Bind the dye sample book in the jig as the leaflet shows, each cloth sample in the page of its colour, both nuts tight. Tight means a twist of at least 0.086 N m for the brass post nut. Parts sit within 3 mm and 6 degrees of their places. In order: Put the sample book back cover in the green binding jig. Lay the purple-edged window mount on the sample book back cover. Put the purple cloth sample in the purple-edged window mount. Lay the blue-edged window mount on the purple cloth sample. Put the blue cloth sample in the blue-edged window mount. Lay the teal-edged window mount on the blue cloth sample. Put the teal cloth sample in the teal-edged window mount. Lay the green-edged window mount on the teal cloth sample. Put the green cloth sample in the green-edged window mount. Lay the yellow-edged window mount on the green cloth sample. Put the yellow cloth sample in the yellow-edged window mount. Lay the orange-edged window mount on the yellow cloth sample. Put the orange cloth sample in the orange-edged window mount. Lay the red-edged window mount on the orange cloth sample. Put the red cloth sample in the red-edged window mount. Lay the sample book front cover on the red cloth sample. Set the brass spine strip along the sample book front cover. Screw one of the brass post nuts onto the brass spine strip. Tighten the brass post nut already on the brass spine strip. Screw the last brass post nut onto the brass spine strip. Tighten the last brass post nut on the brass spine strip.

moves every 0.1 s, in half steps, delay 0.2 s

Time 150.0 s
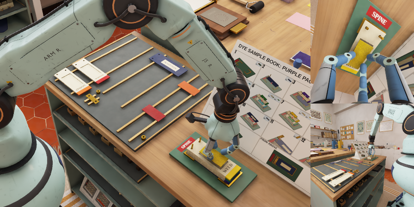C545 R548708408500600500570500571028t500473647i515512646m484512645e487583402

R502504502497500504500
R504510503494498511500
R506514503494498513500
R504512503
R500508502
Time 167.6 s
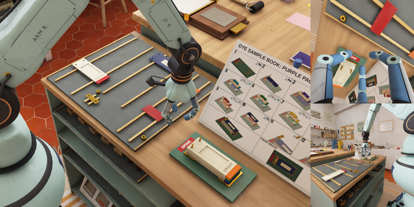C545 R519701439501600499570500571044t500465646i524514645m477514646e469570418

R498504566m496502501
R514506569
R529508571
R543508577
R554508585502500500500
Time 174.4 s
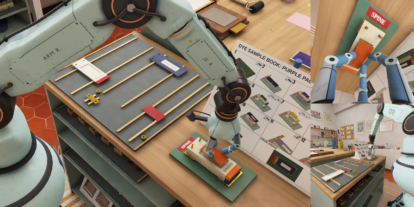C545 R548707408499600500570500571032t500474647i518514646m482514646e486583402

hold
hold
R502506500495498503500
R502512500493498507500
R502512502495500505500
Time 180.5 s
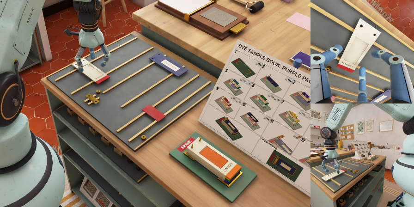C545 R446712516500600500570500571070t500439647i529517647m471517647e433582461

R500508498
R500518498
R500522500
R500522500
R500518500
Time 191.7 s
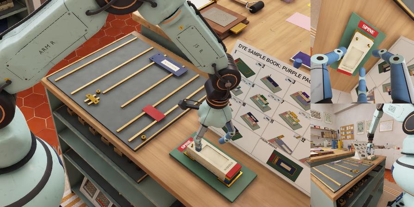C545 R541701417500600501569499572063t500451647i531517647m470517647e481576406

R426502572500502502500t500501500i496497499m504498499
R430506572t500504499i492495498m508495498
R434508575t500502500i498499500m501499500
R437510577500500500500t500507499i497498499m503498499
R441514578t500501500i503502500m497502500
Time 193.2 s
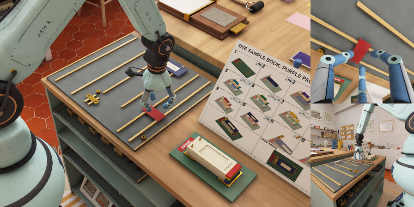C545 R504710459500600500570500571047t500468646i527516647m472516647e466574431

R502522498
R500522498
R500518500
R500512500
hold
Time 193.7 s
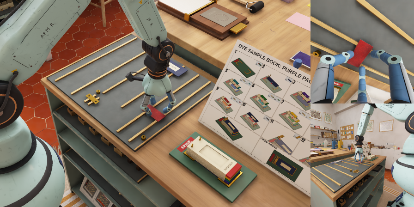C545 R504715459500600500570500571047t500468646i527516647m472516647e468577432

R500502500
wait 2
Rt500510500i495497500m505498500
hold
Rt500505500m505498500
Ri494496499m505496499
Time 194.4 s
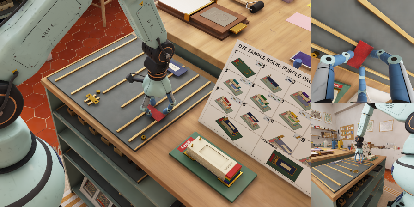C545 R504716459500600500570500571045t500470647i527515647m473515647e469578433

Ri494496499m505496499
Rt500503499i496497498m503497498
Rt500506498i493495497m506495497
Rt500509497i490493495m510493495
hold
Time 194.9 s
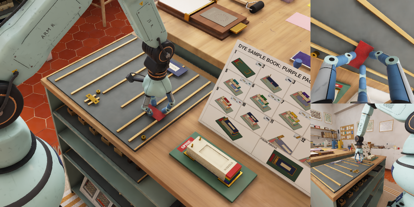C545 R504716459500600500570500571037t500474647i523514647m477515647e469578433

hold
hold
hold
R500496500
R500482500
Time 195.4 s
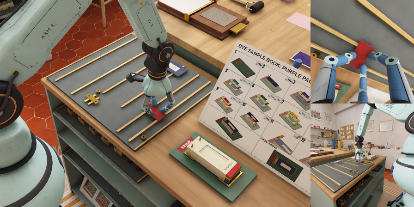C545 R504716459500600500570500571033t500474647i519515646m481514645e469578433

R503468492
R511460479
R522460463
R535464445
R545470430
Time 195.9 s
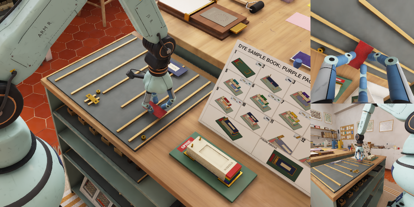C545 R505710457500600500570499571031t500474647i517514645m483514645e467574430

R551476421
R557480420
R561486422498500500500
R566492425
R569496432
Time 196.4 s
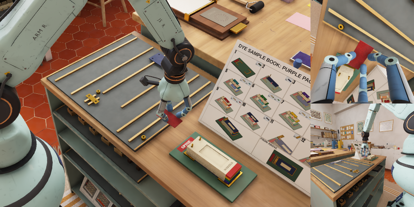C545 R518702438500600501570499571031t500474647i517514645m483514645e469569418

R569498432
R571500432
R568504438
R563508443
R549514455
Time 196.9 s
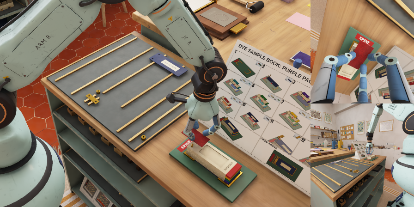C545 R537701418500600501570500571031t500474647i517514645m483514645e478574407

R531522470
R514518486
R505508495
hold
hold
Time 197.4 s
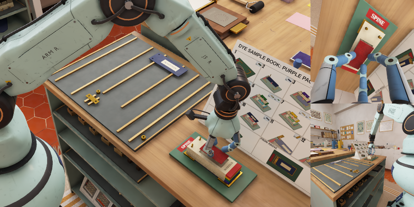C545 R548705408500600501570500571031t500474647i517514645m483514645e486582402

hold
R501508504493500507500
R503514507488500512500
R503514505
R502510500
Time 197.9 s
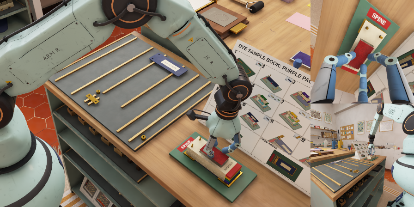C545 R548706408497600497570505571031t500474647i517514645m483514645e486583403

R498506500
R498504500
hold
hold
hold
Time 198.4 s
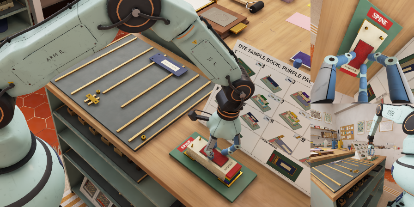C545 R548708408495600495570507571031t500474647i517514645m483514645e488586404

Rt500495500i502501499m498501499
Rt500492501
hold
R500500500500500502500t500492501i504501500m496501500
Rt500492501i506501502m494501502
Rt500492501i506501502m494501502
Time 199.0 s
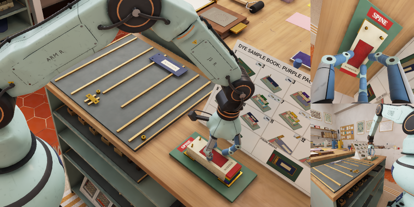C545 R548708408495600495570507571037t500467648i519514644m481514644e488586404

Rt500492501i506502502m494502502
Rt500492500i505502501m495502501
Rt500492500i505502501m494502501
Rt500493500i506501501m494502501
Rt500493499i506501501m494502501
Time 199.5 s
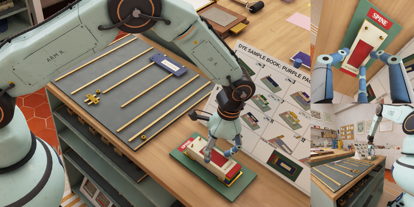C545 R548708408494600495570508571055t500455649i526516646m474516646e488586404

Rt500494499i506502501
Rt500498498i498498501m502498501
Rt500497499i497499501m502498501
Rt500497499
R500504500i499500500m501500500
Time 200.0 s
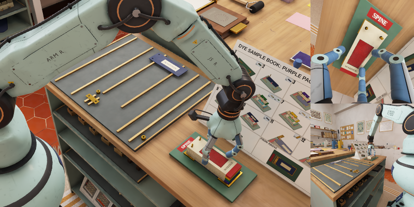C545 R548708408494600495570508571067t500445648i531517647m469517647e488586404

Ri500501500m500501500
hold
Ri501501501m499502501
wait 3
R500490500
R498478502
R488472512
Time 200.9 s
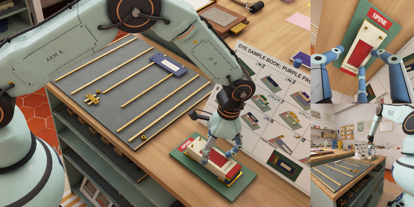C545 R548708408494600495570508571067t500442647i530516648m470516648e488586404

R474474526
R455480542500500498500
R440488558502500498500
R431494566502500498500
R429498568
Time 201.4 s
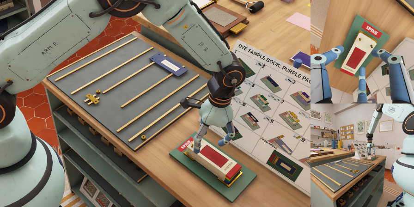C545 R541701415495600495570507571068t500442647i530516648m470517648e483579406

R426500570502500500500
R428500570
R438500571502500498500
R452502574
R464502575504500501500
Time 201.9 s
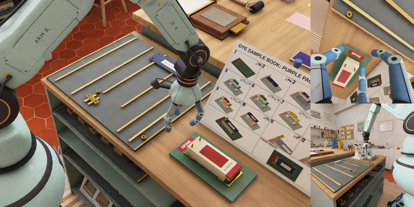C545 R521701435497600496570505571068t500442647i530516648m470517648e472571416

R478502579
R491504586502500500500
R500506593502500498500
R505506600
R509506601502500498500
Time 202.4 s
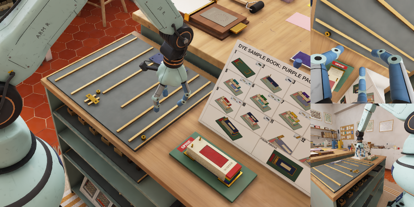C545 R515702457498600498570503571068t500442647i530516648m470517648e468573426

R509506601504500499500
R509504601504500499500
R508504602
R508506602503500496500
R509506601505500497500
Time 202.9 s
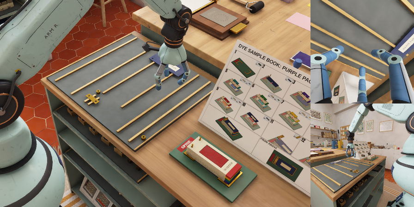C545 R517703485499600499570501571068t500442647i530516648m470517648e468583439

R507506600
R509506601502500498500
R509508601503500496500
R508514594505500497500
R508518580
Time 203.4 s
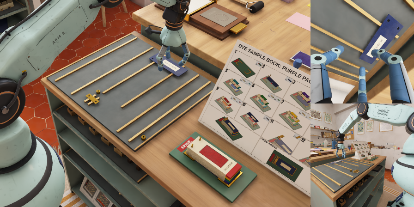C545 R519705513500600500570499571068t500442647i530516648m470517648e468601452

R506524554
R503526531502500498500
R502516514
R501506504
hold
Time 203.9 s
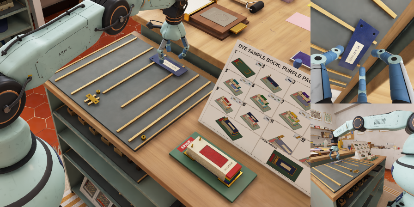C545 R520710529502600502570498571068t500442647i530516648m470517648e468626461

hold
R500510500
R500520498
R502524498
R502522500
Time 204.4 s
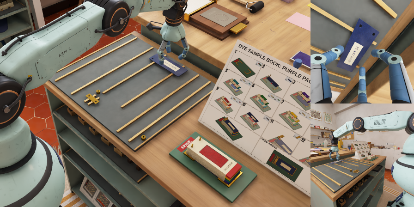C545 R521712529502600502570497571068t500442647i530516648m470517648e468628461

R500520502
R500514502
hold
hold
hold
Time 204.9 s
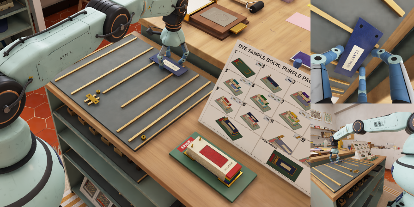C545 R521717529502600502570497571069t500442647i530516648m470517648e468632461

hold
Rt500514500i496499501m504498501
hold
Rt500514499
Rt500514498i497497501m503496501
Rt500515498i498495501m502495501
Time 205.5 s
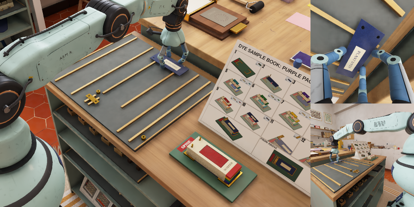C545 R521717529502600503570497571063t500449647i529518650m471518649e468632461

Rt500515498m501493501
Rt500514498m502491500
Rt500511499
Rt500510499
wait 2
R500502500
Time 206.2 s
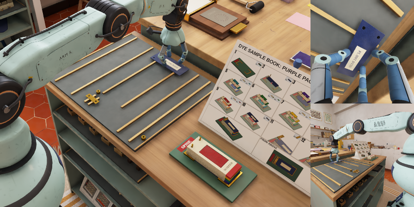C545 R521716529502600502570497571057t500459646i528519651m471518651e468632461

R500494500
R500478500
R500466500t500499500
R500464500
R500470500t500499500
R500482500t500502500i500497500m502495499
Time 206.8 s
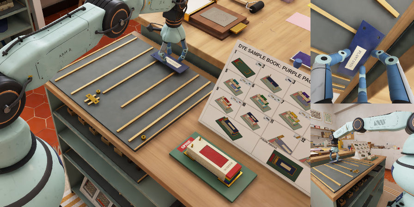C545 R521712529502600503570497571055t500459647i528517651m471516651e468628461

Rt500505500i499497500m502494499
Rt500508499i499497500
hold
R501500496
R499498480t500504499
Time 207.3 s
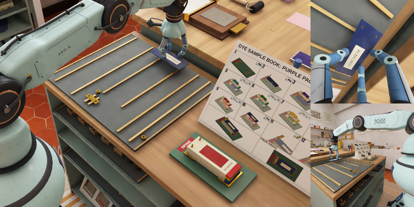C545 R521708529502600503570497571055t500456647i527514651m472513651e468625461

R499496457t500507499i499496500
R497492431t500509498
R494492410t500512498i499496500
R491492399500500500500t500514497i499495500
R492492396t500515497
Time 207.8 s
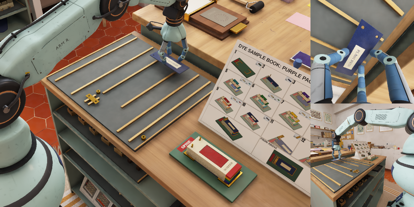C545 R520707520502600503570497571055t500456647i527514652m472513651e468610457

R492492394500500500500
R495492392
R495492392
R492492394498498500500
R492492394
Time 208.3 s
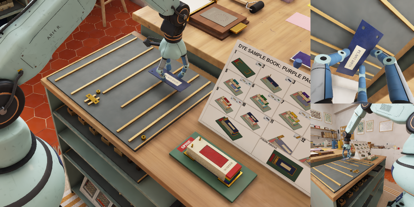C545 R518705492503600504570495571054t500458647i527516653m472515652e468586443

R494492394
R494492394
R495492400500500500500
R503494405
R512494411
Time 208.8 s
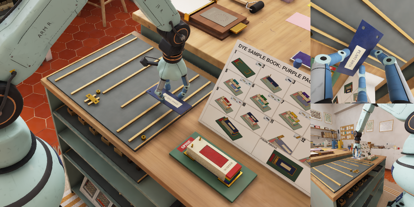C545 R516702462503600504569495572054t500458647i527516653m472515652e467573428

R525496417
R539496421
R554500423
R568500426
R574500426500500498500
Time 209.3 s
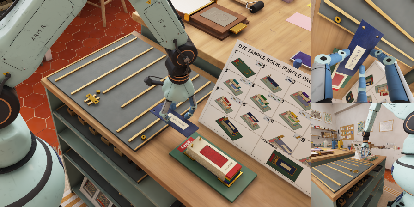C545 R521701438503600505569494572054t500458647i527516653m472515652e470569416

R576500427
R574500430
R564502437
R550504453
R533506469
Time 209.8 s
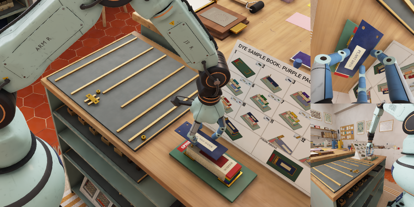C545 R541701417504600506569493572054t500458647i527516653m472515652e479575405

R517504484
hold
hold
hold
R498504498502502498500
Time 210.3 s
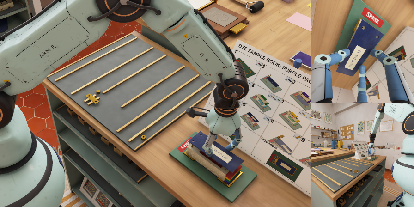C545 R549702410504600505569493572054t500458647i527516653m472515652e484579401

R499508496506502499500
R499510496
R498510498
R500506500
R500504500
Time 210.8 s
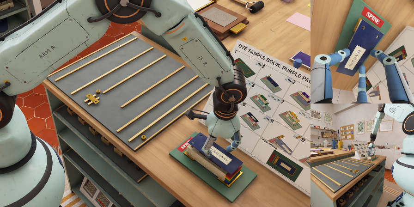C545 R549703409505600508570491571054t500458647i527516653m472515652e484579400

R500502500
R500500502
R500500502
R498500502
R498502500
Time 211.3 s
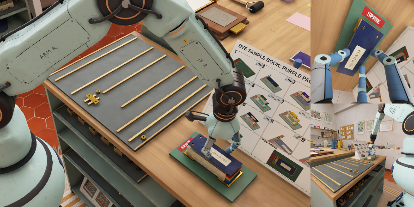C545 R549704409505600508570491571054t500458647i527516653m472515652e485580400

R500502498
hold
hold
hold
R500506502500498498500
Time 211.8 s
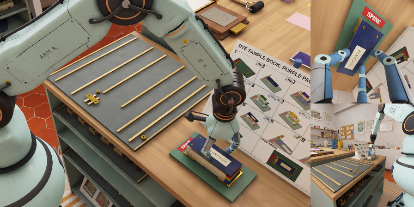C545 R548705409505600508570491571054t500458647i527516653m472516652e485580400

R502510502502496498500
R502508500
R500506500500498500500
hold
R500502500
hold
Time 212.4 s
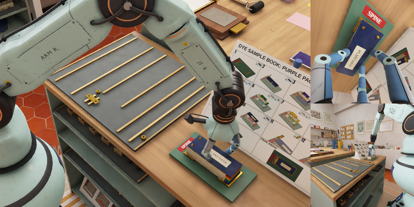C545 R549706409505599509568490573054t500458647i527516653m472516652e485581400

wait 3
Rt500493500i504502499m497503499
Rt500488500i504501499
Rt500488500
Rt500488500i504502499m497502499
Rt500490500i503502499m496502499
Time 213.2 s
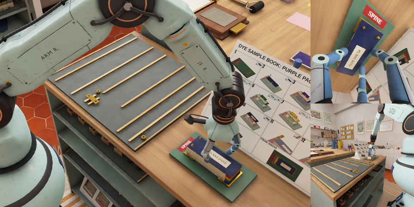C545 R549707409505599509568490573063t500450647i530517652m470517651e486581400

Ri503502499
Ri503502499m499500499
Ri501501499
Rm501499499
Ri499500499m502499499
Ri499499499m502499499
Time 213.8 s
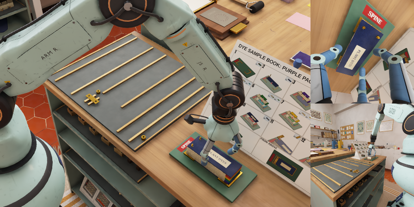C545 R549707409505599509568490573075t500438647i533519649m468518648e486581400

Ri498499499m502499499
R500498500i498499499m502499499
R500492500i498499499m501499499
R500484500i498499499
R500478500i498499498
R500476500
R500486500
R500496500
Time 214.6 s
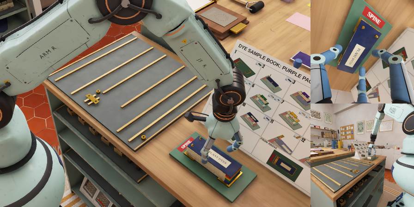C545 R549704409505599509568490573071t500438647i530517648m470517647e484579400

hold
hold
Rt500514500i496498501m504498501
hold
Rt500513500
Rt500510500i496498501m504498501
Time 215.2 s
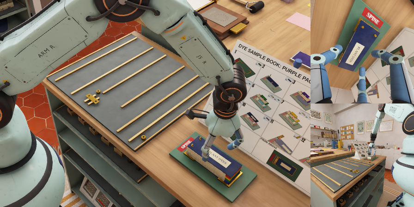C545 R549702409505599509568490573067t500442647i529517647m471516647e483578400

Rt500509501m504498501
Rt500509501i496498501
Rt500509500i496498501m504498500
Rt500510500i496498501m505497500
Rt500510499i495497500m505497500
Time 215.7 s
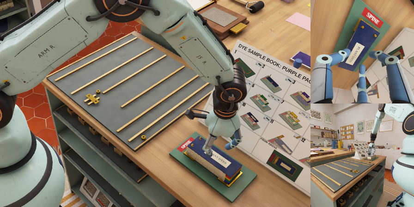C545 R549702409505599509568490573046t500461648i523514648m477513649e483578400

Ri495497499m505497499
Ri494496498m506496498
Ri494496498m506496498
R500498500i497498499m504498499
R498488500i497498499m503498499
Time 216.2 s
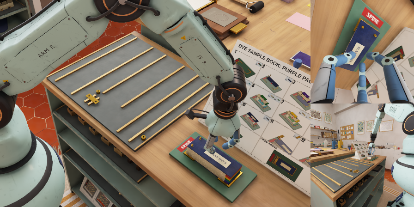C545 R549702409505599509568490573027t500473647i517510648m484509648e483578400

R495478503i497498499m503499499
R482482511
R464494523i498499500
R446500538
R430504548498502502500
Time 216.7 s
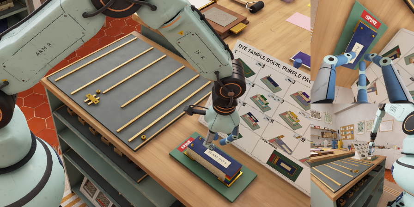C545 R547698410505599509568490573019t500473647i511506647m489506647e481575400

R421504553
R416506556498500502500
R414508558497500504500
R414506558
R414506558
